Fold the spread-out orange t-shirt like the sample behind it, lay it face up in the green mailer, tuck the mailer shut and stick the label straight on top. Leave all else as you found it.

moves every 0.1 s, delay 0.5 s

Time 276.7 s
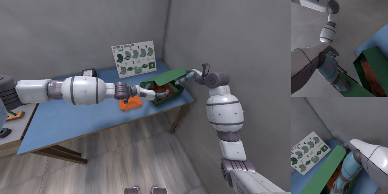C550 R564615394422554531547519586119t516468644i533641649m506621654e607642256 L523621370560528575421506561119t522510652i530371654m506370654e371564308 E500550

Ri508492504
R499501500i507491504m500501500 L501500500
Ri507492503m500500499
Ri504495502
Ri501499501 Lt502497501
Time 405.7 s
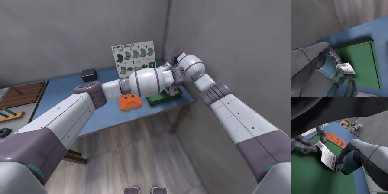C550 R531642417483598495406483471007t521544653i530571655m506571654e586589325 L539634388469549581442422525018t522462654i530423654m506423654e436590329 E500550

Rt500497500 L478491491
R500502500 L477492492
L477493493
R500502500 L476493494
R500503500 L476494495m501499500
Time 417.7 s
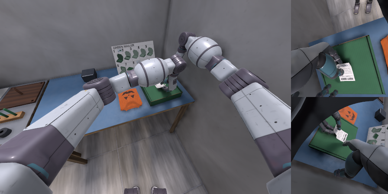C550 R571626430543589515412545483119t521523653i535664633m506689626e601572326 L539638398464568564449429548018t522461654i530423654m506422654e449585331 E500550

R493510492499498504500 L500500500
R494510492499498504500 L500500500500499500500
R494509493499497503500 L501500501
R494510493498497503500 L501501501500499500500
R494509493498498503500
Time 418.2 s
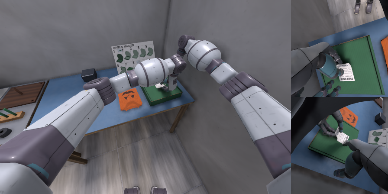C550 R567631426536592515410539479119t521523653i535664633m506689626e603576324 L539638398463568563448429547018t522461654i530423654m506422654e449585331 E500550

R494509493499498504500
R495507494
R497505496499499502500 L500500500500499500500
R499502498
hold
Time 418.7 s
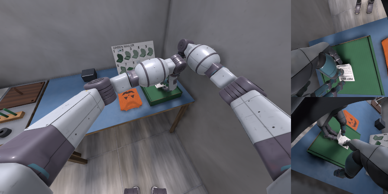C550 R564636422531594514409534475119t521523653i535664633m506689626e604580322 L539639398462569562448429547018t522461654i530423654m506422654e450586331 E500550

R500501500 Lm501500501
hold
hold
hold
Lm500501499
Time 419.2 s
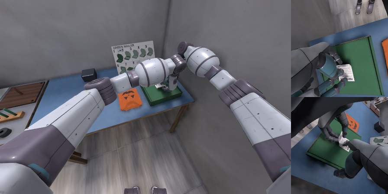C550 R562638421528595513409531473119t521523653i535664633m506689626e604582321 L539639399462569562447429546018t522461654i530423654m506422654e450586331 E500550

R500502500
R500505500 Lm499501499
R500507500
R500506500
R500506500 Lm500499500
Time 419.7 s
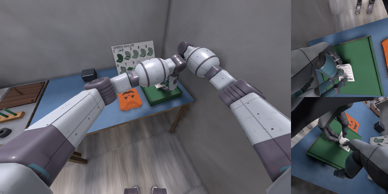C550 R562638421528595513409531473119t521523653i535664633m506689626e604582321 L539639399462569562447429546018t522461654i530423654m506422655e450586331 E500550

R500506500
R500507500i500498502
R500506500i500496504m500499502
Ri500495504m499497505
R500505500i501496504m499496506 Lm500502499
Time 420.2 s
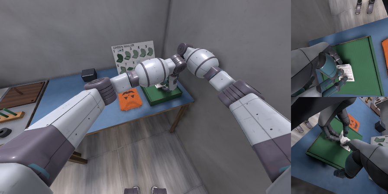C550 R562641421528595513409531473119t521523653i535664633m506689625e604583321 L539639399462568562447429546018t522461654i530423654m506422655e450586331 E500550

Rm499497504
R500506500i501498501m500502497
R500506500501500497500i501500500m500504494 Lm500503499
Ri501502498
Ri501502498
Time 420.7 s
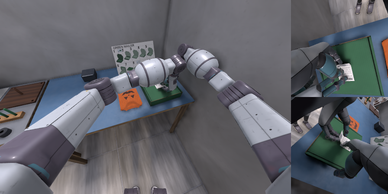C550 R562641421526596513408529473119t521523653i534662635m506689628e604584321 L539639399462568562448429546019t522461654i530423654m506421655e450586331 E500550

R500505500i501502498m499505494
Ri501502498
R499505500i501501499m499504494 Lm501502499
R499505500i500499502m500504494 Lm501500500
Ri500495504m501504494 Lm500499500
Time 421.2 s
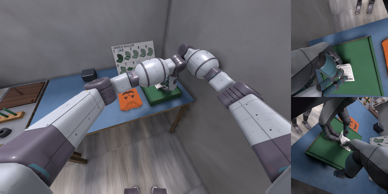C550 R562642421525596513408528473119t521523653i535664633m506689627e604584320 L539639399462568562448429546018t522461654i530423654m506422655e450586331 E500550

Ri500495504
Ri500495504m501504494
R500506500i500495505m500502498
Rm500501499
Ri501496503m500499501
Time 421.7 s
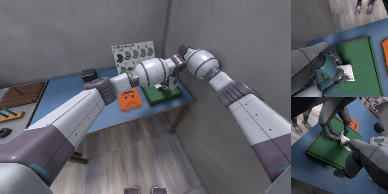C550 R563642421525596513408528473119t521523653i535664633m506693622e603584321 L539639399462568562447429546018t522461654i530423654m506424654e450586331 E500550

Ri501498502m500496505
Ri501499501
Ri502499500m500496505 L501500499
Ri502504496 L502500497
Ri502505496 L502500496
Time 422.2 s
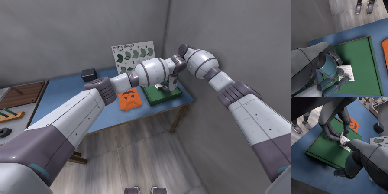C550 R562642421525596513408528473119t521523653i534663635m507695619e603584321 L539639399462568562447429546018t522461654i530423654m506423654e450586332 E500550

L501500495
L501499495
Ri502504495m499499500 L502499495
Ri501502497m499499500 L502499495
R499506500i500498501m499498501 L501499494
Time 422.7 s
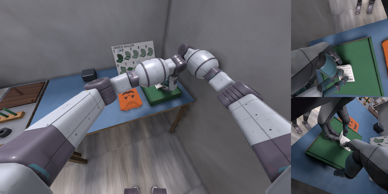C550 R562642421525596513408528473119t521523653i535664634m507690625e603584321 L539639397462568562447429546018t522461654i530423654m506423654e450586331 E500550

Ri499495505m499497504 L501499494
Ri498496505m499496506 L501498495
R500506500i497496505m499496506 L501498495
Ri497495505m499496506 L501498496
Ri497491507 L501499496
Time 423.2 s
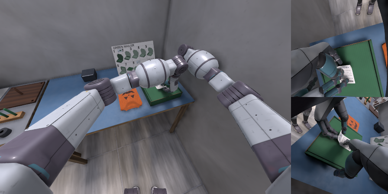C550 R562642421525596513408528473119t521523653i536669629m506691623e603584320 L540638394462568562447429546018t522461654i530423654m506423654e449586331 E500550

Ri498495504m501496505 L500498496
Ri499496503m502502497 L500498496
R501508501i500497502m502504494 L500498497
Ri501497502m503504494
Ri501495503m502505494 L500500500
